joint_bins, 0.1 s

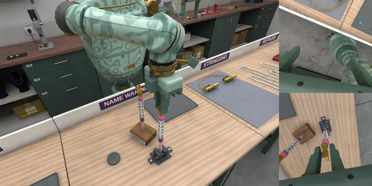R joints 109 20 -116 50 -97 99 -84, 620 -222 260, 0 0 -100, 98 -19 0, 19. L joints 21 133 -1 131 161 -92 56, 283 350 395, 0 0 -100, 0 -100 0, 110. Torso joints 376. Base. Camera 858 -472 564, -65 48 -59, 63 78 -7

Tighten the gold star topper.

127 128 129 128 127 129 165 27 128 128 128 128 128 128 128 255 128 128 128 128
